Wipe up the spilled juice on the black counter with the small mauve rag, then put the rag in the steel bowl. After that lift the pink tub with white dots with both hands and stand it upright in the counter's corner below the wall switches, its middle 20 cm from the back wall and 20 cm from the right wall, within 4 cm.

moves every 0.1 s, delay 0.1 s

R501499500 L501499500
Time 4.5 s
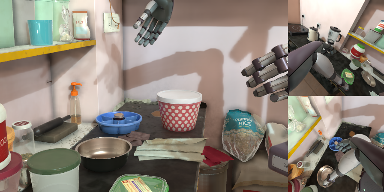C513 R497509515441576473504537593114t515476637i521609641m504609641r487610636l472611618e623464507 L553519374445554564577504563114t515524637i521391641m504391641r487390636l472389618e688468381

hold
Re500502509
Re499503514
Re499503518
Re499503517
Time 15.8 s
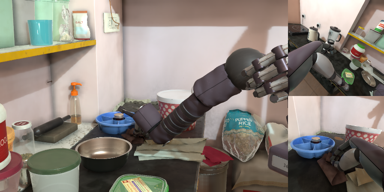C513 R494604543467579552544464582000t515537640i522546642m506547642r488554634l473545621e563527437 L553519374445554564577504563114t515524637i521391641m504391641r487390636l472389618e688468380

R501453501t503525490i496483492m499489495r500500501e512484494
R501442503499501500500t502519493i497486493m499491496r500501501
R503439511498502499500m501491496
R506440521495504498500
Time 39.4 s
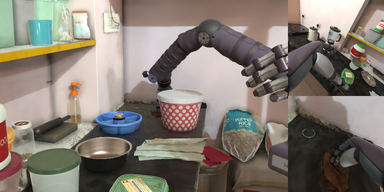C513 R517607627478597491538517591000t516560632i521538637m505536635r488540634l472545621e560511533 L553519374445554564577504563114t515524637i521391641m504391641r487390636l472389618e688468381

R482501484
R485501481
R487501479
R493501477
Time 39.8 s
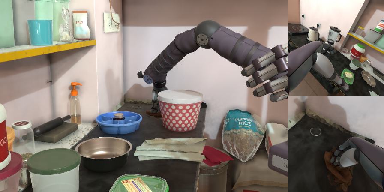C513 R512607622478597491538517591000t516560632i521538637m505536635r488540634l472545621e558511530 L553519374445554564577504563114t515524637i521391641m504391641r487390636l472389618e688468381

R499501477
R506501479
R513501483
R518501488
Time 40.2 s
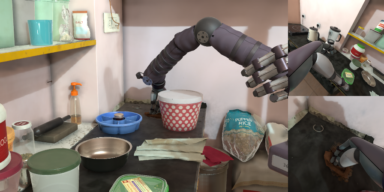C513 R512607616477597491538517591000t516560632i521538637m505536635r489540634l472545621e558508525 L553519374445554564577504563114t515524637i521391641m504391641r487390636l472389618e688468381

R522500493
R524500499
R525500503
R524500508
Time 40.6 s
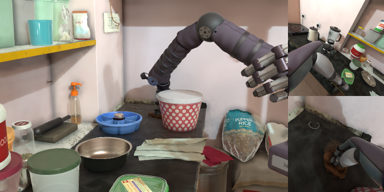C513 R518607615477597491538518591000t516560632i521538637m505536635r489539634l472545621e559504524 L553519374445554564577504563114t515524637i521391641m504391641r487390636l472389618e688468381

R523500512
R520500515
R517500517
R513500519
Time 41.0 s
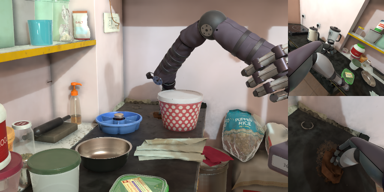C513 R524607619477597491538518591000t516560632i521538637m505536635r489539634l472545621e561503526 L553519374445554564577504563114t515524637i521391641m504391641r487390636l472389618e688468381

R509500520
R502500520
R496500519
R488500514
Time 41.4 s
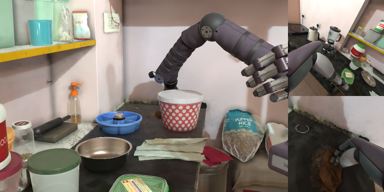C513 R526607625477597491538518591000t516560632i521538637m505536635r489539634l472545621e562506531 L553519374445554564577504563114t515524637i521391641m504391641r487390636l472389618e688468381

R484501509
R480500503
R479500499
R478500494
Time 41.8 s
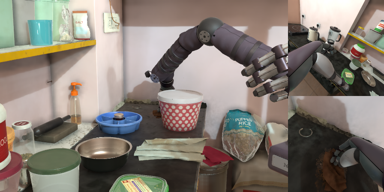C513 R520607628478597491538518591000t516560632i521538637m505536635r489539634l472545621e561510533 L553519374445554564577504563114t515524637i521391641m504391641r487390636l472389618e688468381

R479501490
R480501486
R483501483
R485501480
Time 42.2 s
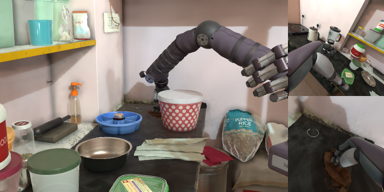C513 R514607625478597491538517591000t516560632i521538637m505536635r488540634l472545621e559511531 L553519374445554564577504563114t515524637i521391641m504391641r487390636l472389618e688468381

R489501479
R495501479
R500500481
R502500486
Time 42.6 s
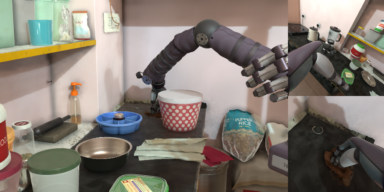C513 R511607619477597491538517591000t516560632i521538637m505536635r488540635l472545621e557510527 L553519374445554564577504563114t515524637i521391641m504391641r487390636l472389618e688468381

hold
hold
hold
R502501498
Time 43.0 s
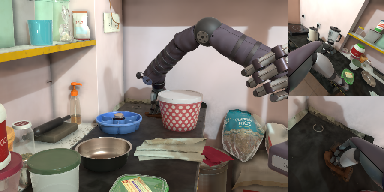C513 R512607617477597491538517591000t516560632i521538637m505536635r488540635l472545621e557509526 L553519374445554564577504563114t515524637i521391641m504391641r487390636l472389618e688468381

hold
hold
R506501501
R512501505
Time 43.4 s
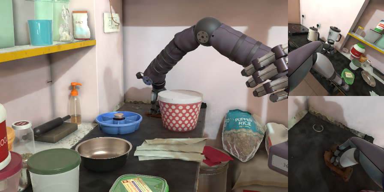C513 R512607617477597491538517591000t516560632i521538637m505536635r488540635l472545621e557508526 L553519374445554564577504563114t515524637i521391641m504391641r487390636l472389618e688468381

R518501508
R521500511
R522500512
R522500512
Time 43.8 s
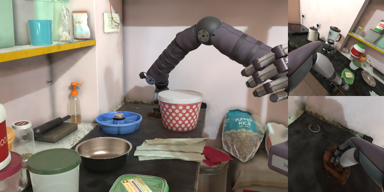C513 R517607620477597491538518591000t516560632i521538637m505536635r489539634l472545621e559507527 L553519374445554564577504563114t515524637i521391641m504391641r487390636l472389618e688468381

R520500511
R517500509
hold
hold
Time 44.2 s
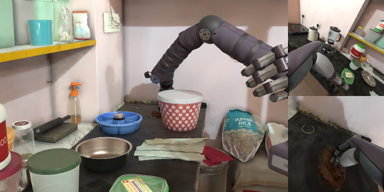C513 R522607623477597491538518591000t516560632i521538637m505536635r489539634l472545621e561506529 L553519374445554564577504563114t515524637i521391641m504391641r487390636l472389618e688468381

R504500501
hold
hold
hold
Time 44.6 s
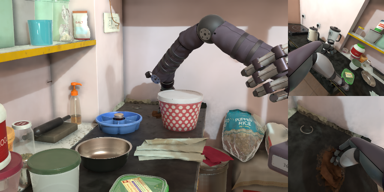C513 R522607624477597491538518591000t516560632i521538637m505536635r489539634l472545621e561506530 L553519374445554564577504563114t515524637i521391641m504391641r487390636l472389618e688468381

R502496500
R502494499t502507496i498493496m500502501r498508503l500504501
R502490499501502499500t499481505i500512501m500518504r498521503l499518501
R501488497502503498500t499455508i502530504m500536507r497533503l498529500
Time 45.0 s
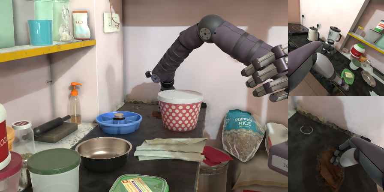C513 R522606624477597491538517591000t516560631i522540637m505537635r487547636l472551622e561506529 L553519374445554564577504563114t515524637i521391641m504391641r487390636l472389618e688468381

R500489495503506495500t499454509i500534504m499532506r500524500l500523499
R499491493504509493500m499529508r502513498l501512499
R499494492505511491500t500458510r502507498l501507499
R499495492506512490500t500457511m500523509r500505500
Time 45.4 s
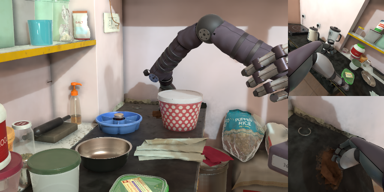C513 R522604622483598496546512588000t515559629i521543632m504545630r488572636l472574621e558507525 L553519374445554564577504563114t515524637i521391641m504391641r487390636l472389618e688468381

R498494492507512490500
R498495492506511490500m499523509
R499496493506510491500t500457511
R500497494504508493500
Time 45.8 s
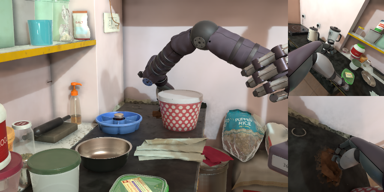C513 R522602620494600504558500582000t515559628i521543632m504546629r487575636l472578620e553513519 L553519374445554564577504563114t515524637i521391641m504391641r487390636l472389618e688468381

R500498496503505495500t499457510m499521509
Rt498456510i502531510
R501498499
Rt497456510i503532511
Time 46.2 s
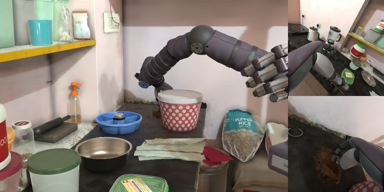C513 R522602619499600507561496579000t515558628i520542632m504546628r487575636l472578620e551515518 L553519374445554564577504563114t515524637i521391641m504391641r487390636l472389618e688468381

Rt496456510i504533512
Rt496457509
Rt495456509i505534512m499521510
R501502500
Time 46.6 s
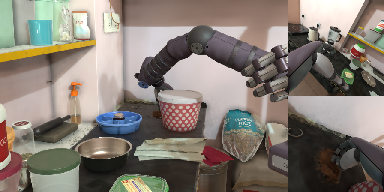C513 R522602619499600507561496579000t515556627i521541632m504546628r487575636l472578620e551515518 L553519374445554564577504563114t515524637i521391641m504391641r487390636l472389618e688468381

R501506500t494457509i506535513
R501511500500500501500t493452508i506536513m498522511
R501513500t494457508
R501512500t493453508
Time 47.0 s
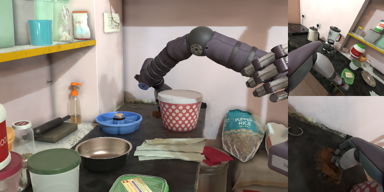C513 R522605619498600506561496579000t514553627i521539633m504545628r487575636l472578620e550517518 L553519374445554564577504563114t515524637i521391641m504391641r487390636l472389618e688468381

Rt494459508m498523511
Rt494455508
Rt494460508m497524511
Rt495455509i505537511m498523511
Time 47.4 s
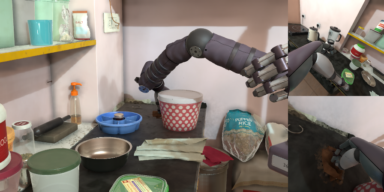C513 R522607620498600507561496579000t514553627i521539633m504545628r487575636l472578620e550518518 L553519374445554564577504563114t515524637i521391641m504391641r487390636l472389618e688468381

Rt496461510i504537510
Rt497456510i504536509
R501500500t498461511i503535509
R501503500t498456511i503534509m499521510
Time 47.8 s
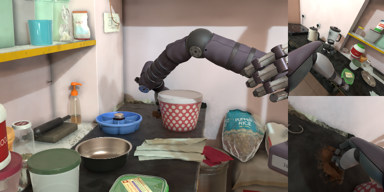C513 R522607620498600507561496579000t514555628i521541633m504546628r487575636l472578620e550518518 L553519374445554564577504563114t515524637i521391641m504391641r487390636l472389618e688468381

R501505500t499460511i502533509
R501507500t498455511
R501507499t499459511
R501506499i501532509
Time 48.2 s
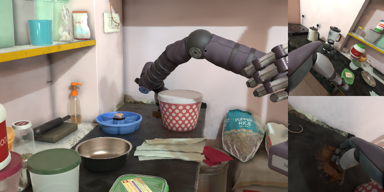C513 R522608620499600507561495579000t514556628i521542633m504547628r487575635l472578620e549519519 L553519374445554564577504563114t515524637i521391641m504391641r487390636l472389618e688468381

R501505499499500501500i501531508m499519509r501501501
R501504499t500459511
Rt500460511m500518509
Rr500501502
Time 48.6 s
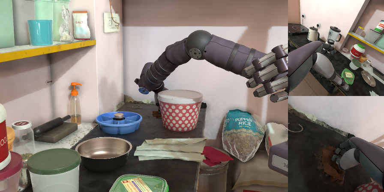C513 R522608620499600507561495579000t514557628i521543632m504548628r488575634l472578620e549519519 L553519374445554564577504563114t515524637i521391641m504391641r487390636l472389618e688468381

Rr500501503
hold
Rr500502503
Rt500474512i500511509m500511513r500496502l500495500
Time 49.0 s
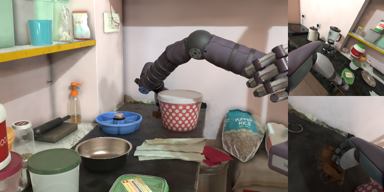C513 R522608620499600507561495579000t514557628i521543632m504548628r488574636l472578620e549519519 L553519374445554564577504563114t515524637i521391641m504391641r487390636l472389618e688468381

Rt501480511r500496501
Rm500511512r500495500l500495500
R500505498t501485508i501507506m500508510r500501500l500495500
Ri501506505r500501500l500495500
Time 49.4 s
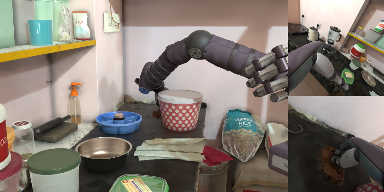C513 R523608620499600507561495579000t514556633i521541635m504546631r488572635l472572621e549519519 L553519374445554564577504563114t515524637i521391641m504391641r487390636l472389618e688468381

Rt501486507i500505505m500507509l500495500
R499504498500500501500t501487506i500503505m500506508l500495500
Ri500508504m500506508l500495500
R499505497500500500500m500505508l500495500
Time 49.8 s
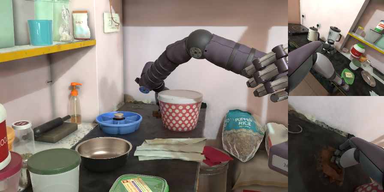C513 R523608620498600507561495579000t514554635i521539637m504544633r488573636l472565621e550519519 L554519374445554564577504563114t515524637i521391641m504391641r487390636l472389618e688468381

Rm500505507l500495500
R499505497500500500500l500495500
Rm500504507l500495500
R499504497500500500500l500495500
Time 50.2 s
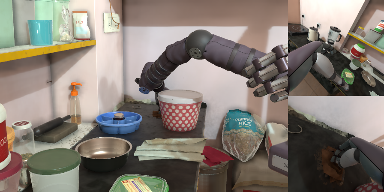C513 R523608620499600508561494579000t514555635i521540637m504543634r488573636l472559621e549519518 L553519374445554564577504563114t515524637i521391641m504391641r487390636l472389618e688468381

R499504497501500499500l500495500
R499505497m500504507l500495500
R499505497501500499500l500495500
R499505497501500499500m500504506l500495500
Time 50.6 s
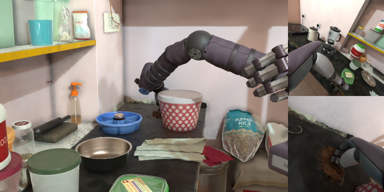C513 R522608620500600509561493579000t514555635i521540637m504542634r488573636l472553621e549520517 L553519374445554564577504563114t515524637i521391641m504391641r487390636l472389618e688468381

R499505497501500499500m500503506l500495500
R499505497501500499500l501495500
R499505497501500499500l501495500
R499505498501500499500t502499500i499501501m500505504r500499500l500498500
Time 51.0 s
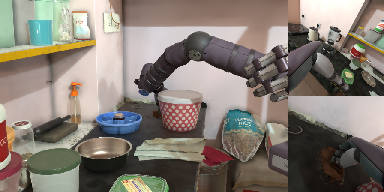C513 R522608620501599511561491578000t514554635i521540637m504541635r488573636l473546621e548521516 L553519374445554564577504563114t515524637i521391641m504391641r487390636l472389618e688468381

R499505498501500499500t503512493i499494497m500502502r500497500l500499500
R499505498501500499500t505523486i498488494m501498501r500495499
Rm501498501r500495499
Rt505518489r500496499
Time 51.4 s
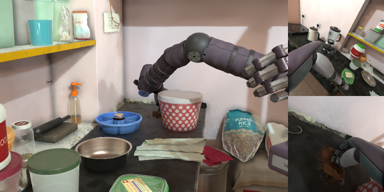C513 R522608620502599513561489578000t515558633i520540636m504541635r488569635l473545621e548521516 L553519374445554564577504563114t515524637i521391641m504391641r487390636l472389618e688468381

Rr500497500
Rr500497500
Rr500497500
Rr500497500
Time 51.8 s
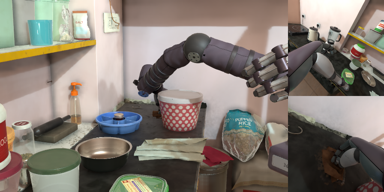C513 R522608620502599513561488578000t514559633i519540636m504539633r488565635l473545621e547522516 L553519374445554564577504563114t515524637i521391641m504391641r487390636l472389618e688468381

Rr500497500
R501499499500500500500r500497500
R501499498r500497500
R500496497499500500500r500497500
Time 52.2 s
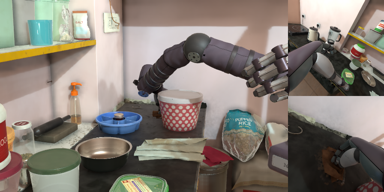C513 R522608620502599513561488578000t514559633i519540637m504539633r488561635l473545621e548521515 L553519374445554564577504563114t515524637i521391641m504391641r487390636l472389618e688468381

R500488497i499487493r500497500
R498477496r500497500
R495464496r500497500
R490457493r500497500
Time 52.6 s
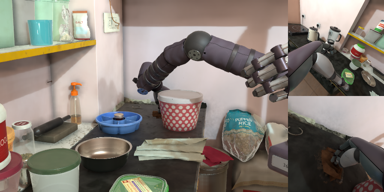C513 R521603619502599512561489578000t515559633i520540637m505539634r488558635l473545621e549518515 L553519374445554564577504563114t515524637i521391641m504391641r487390636l472389618e688468381

R484455489
R477456484r500497499
R471461480
R470468479t502492502i500500501m500506505r500501501l500503500
